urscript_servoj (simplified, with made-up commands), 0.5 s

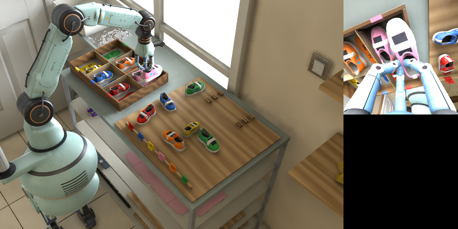R joints 94 32 85 11 68 126, -39 -541 943, -1 5 -100, -71 70 4, 2, tips 0 -7 147, 10 7 147, -6 2 146. Torso joints 165. Base. Camera -1265 309 2144, 54 -45 -71, -63 -77 1
servoj([1.6337, 0.5506, 1.4804, 0.1999, 1.1813, 2.1981])
rq_move(252)
set_thumb([0.000, -0.007, 0.147])
set_index([0.010, 0.007, 0.147])
set_middle([-0.006, 0.002, 0.146])
set_torso([0.165])
set_base([0.000, 0.000, 0.0000])

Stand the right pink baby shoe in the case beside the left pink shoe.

servoj([1.6048, 0.5647, 1.4725, 0.2129, 1.1704, 2.2562])
rq_move(255)
set_thumb([0.000, 0.002, 0.142])
set_index([-0.002, -0.002, 0.140])
set_middle([0.005, -0.003, 0.139])
